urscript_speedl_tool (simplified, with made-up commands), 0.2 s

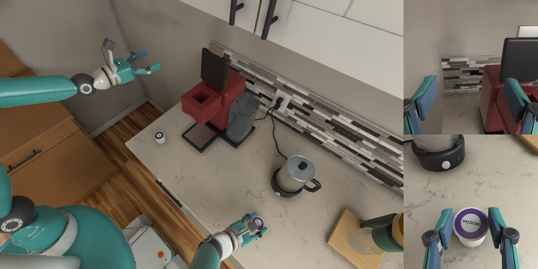R 186 770 117, 76 50 40, 47 0 -88, 45. L -184 422 591, 78 7 62, 62 0 -78, 82. Camera 822, -2 84 55, 100 2 0

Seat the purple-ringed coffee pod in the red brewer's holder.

right: speedl(in_tool([0.024, 0.003, -0.014, 0.00, 0.00, 0.00]), a=5)
right: rq_move(141)
left: speedl(in_tool([0.000, 0.000, 0.000, 0.00, 0.00, 0.00]), a=5)
left: rq_move(37)
